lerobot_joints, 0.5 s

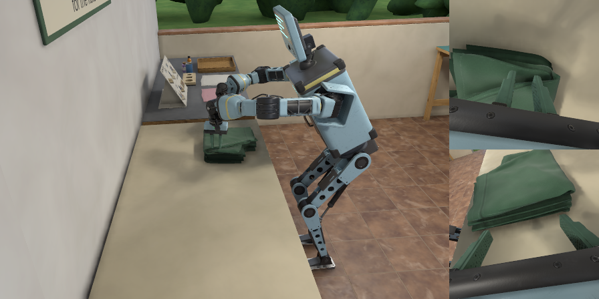R joints 97 57 -78 89 139 -59 -80, 534 -195 894, -1 88 -47, 100 1 0, 110. L joints 131 27 -110 81 102 -76 130, 592 165 891, 2 -1 -100, 98 -19 3, 27. Torso joints 378. Base. Camera 619 1917 1764, -3 -89 -46, -100 5 -3
{"right_j1.pos": 96.5, "right_j2.pos": 56.8, "right_j3.pos": -77.7, "right_j4.pos": 89.3, "right_j5.pos": 138.9, "right_j6.pos": -59.2, "right_j7.pos": -80.4, "right_grip.pos": 100, "left_j1.pos": 130.6, "left_j2.pos": 27.5, "left_j3.pos": -110.0, "left_j4.pos": 81.3, "left_j5.pos": 101.7, "left_j6.pos": -76.2, "left_j7.pos": 129.8, "left_grip.pos": 25, "t1.pos": 378.2, "forward.pos": 0.0, "left.pos": 0.0, "turn_left.pos": 0.0}

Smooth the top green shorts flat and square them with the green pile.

{"right_j1.pos": 96.3, "right_j2.pos": 56.7, "right_j3.pos": -77.8, "right_j4.pos": 89.1, "right_j5.pos": 138.9, "right_j6.pos": -59.2, "right_j7.pos": -80.6, "right_grip.pos": 100, "left_j1.pos": 130.1, "left_j2.pos": 22.7, "left_j3.pos": -110.5, "left_j4.pos": 74.2, "left_j5.pos": 104.7, "left_j6.pos": -77.7, "left_j7.pos": 141.3, "left_grip.pos": 18, "t1.pos": 379.3, "forward.pos": 0.0, "left.pos": 0.2, "turn_left.pos": 0.0}
